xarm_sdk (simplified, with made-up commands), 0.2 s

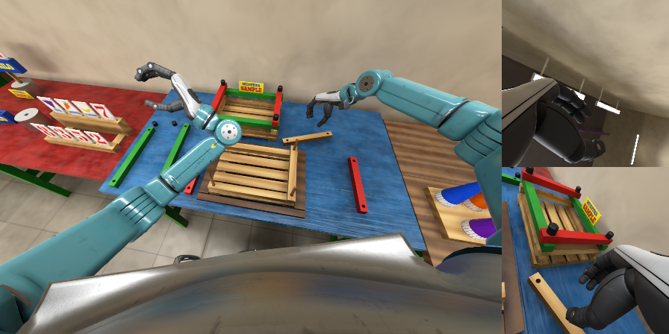R 590 -324 149, -6 13 -99, 93 38 -1, 40, tips 15 19 124, 21 75 126, 4 75 125. L 525 198 358, 13 99 -1, -55 7 -83, 40, tips 15 -19 124, 21 -75 125, 4 -75 125. Base. Camera 117 -9 610, 53 -7 -85, -13 -99 0
right.set_servo_cartesian([590.1, -323.6, 148.6, -179.5, -8.0, 112.1])
right.set_gripper_position(356)
right.move_thumb(14.6, 19.4, 124.3)
right.move_index(21.2, 74.5, 125.7)
right.move_middle(3.8, 74.8, 125.1)
left.set_servo_cartesian([525.2, 197.7, 357.8, -90.6, 33.4, -7.9])
left.set_gripper_position(356)
left.move_thumb(15.3, -19.4, 124.2)
left.move_index(20.7, -74.6, 125.3)
left.move_middle(3.9, -74.7, 125.3)
base.move(0.0, 0.0, 0.0)

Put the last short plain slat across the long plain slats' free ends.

right.set_servo_cartesian([606.0, -334.4, 105.3, -180.0, -10.0, 103.3])
right.set_gripper_position(357)
right.move_thumb(14.7, 19.2, 124.3)
right.move_index(21.1, 74.6, 125.7)
right.move_middle(3.8, 75.1, 125.1)
left.set_servo_cartesian([544.2, 212.3, 336.9, -100.2, 29.7, -15.2])
left.move_thumb(15.4, -19.2, 124.3)
left.move_middle(3.9, -74.8, 125.2)
base.move(-0.2, 0.0, 0.0)
